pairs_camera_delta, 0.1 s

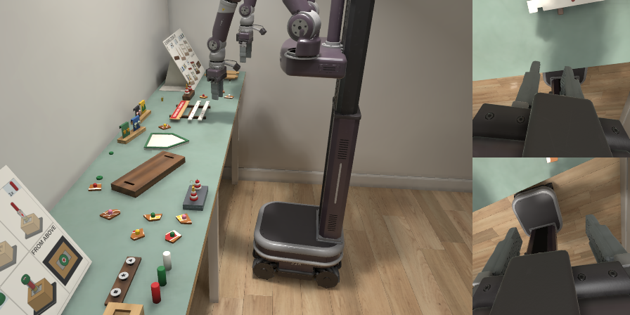R 47 -491 1945, -1 89 45, 28 -43 86, 94. L -83 -271 1731, -1 89 46, 41 -42 81, 32. Base. Camera 678, 1 -89 -46

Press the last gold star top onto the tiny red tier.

R: position x=+1 y=+0 z=-3 rotation rx=+0.1 ry=+0.0 rz=+0.0 | L: position x=+1 y=+1 z=-2 rotation rx=+0.1 ry=+0.0 rz=+0.0 | base forward=+8 left=+2 turn_left=-0.3
